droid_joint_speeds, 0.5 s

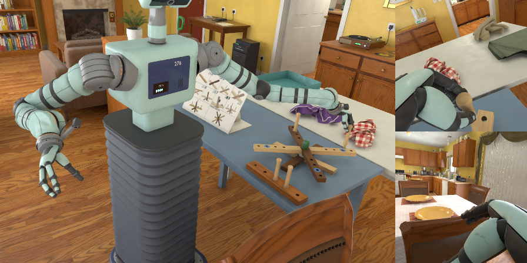R joints -47 37 41 144 47 -47 88, 272 -472 1112, 71 23 -66, 52 -81 28, 81, tips 13 -10 103, 18 89 104, 3 90 105. L joints 24 50 16 54 30 -64 92, 483 723 973, 46 1 -89, -3 -100 -3, 9, tips 12 -27 104, 21 -49 105, 5 -49 105. Torso joints 358. Base. Camera 932 -690 1606, -63 62 -47, 68 73 5

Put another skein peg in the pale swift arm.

[0.00, 0.00, 0.00, 0.00, 0.00, 0.00, 0.00, 0.00, 0.000, 0.000, 0.000, 0.000, 0.000, 0.000, 0.000, 0.000, 0.000, -0.01, -0.02, -0.01, -0.03, -0.03, 0.06, 0.00, 1.00, 0.000, 0.000, 0.000, 0.000, 0.000, 0.000, 0.001, -0.001, 0.002, 0.000, 0.000, 0.000, 0.000]
